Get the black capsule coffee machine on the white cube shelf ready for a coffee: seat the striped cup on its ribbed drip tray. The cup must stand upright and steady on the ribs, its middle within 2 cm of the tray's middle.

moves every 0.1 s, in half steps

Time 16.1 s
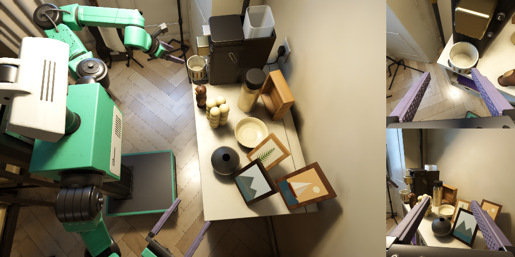C567 R495650256558507581581499442080e420702226 L475693415552578535556500417080e374638408

hold
L500500502
hold
hold
hold
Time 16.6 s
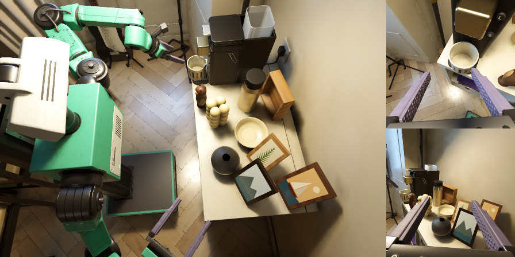C567 R495650257558507581581499442080e420702226 L476693416552578535556500417080e374638408

hold
hold
hold
hold
hold
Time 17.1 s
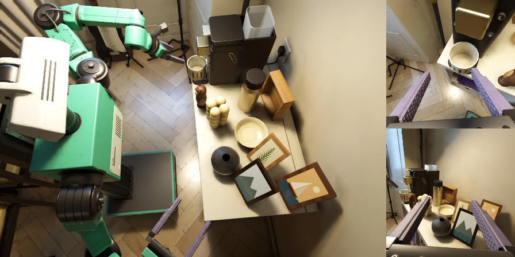C567 R495650257558507581581499442080e420702226 L476693416552578535556500417080e374638408

done
